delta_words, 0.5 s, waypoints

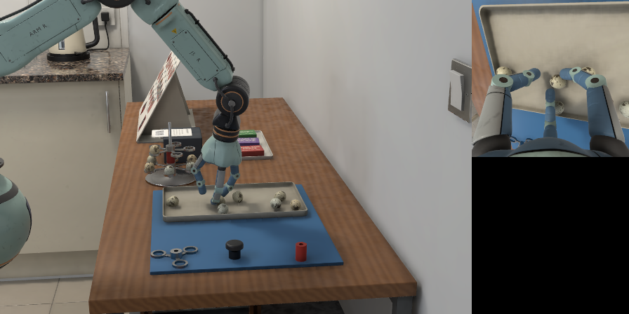R -58 595 1609, -19 97 16, 90 24 -37, 37, tips 0 -27 147, 23 13 146, -23 13 147. Base. Camera 637, 0 30 95, 100 1 0

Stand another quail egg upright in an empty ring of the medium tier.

R down 6 cw 1 close 10t500505499i494497499m506497499 B500500500
